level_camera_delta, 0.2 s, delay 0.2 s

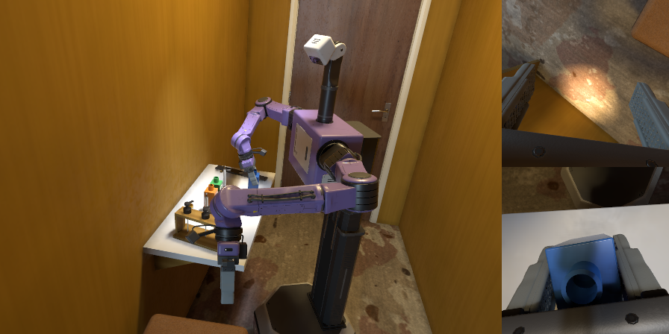R 60 763 1473, 37 93 -4, -9 -1 -100, 54. L -27 623 616, 2 89 -46, -8 46 88, 94. Base. Camera 879, 2 43 90, 100 -5 0

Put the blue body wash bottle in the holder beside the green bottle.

R444441505500577499490 L500500500 B500500500
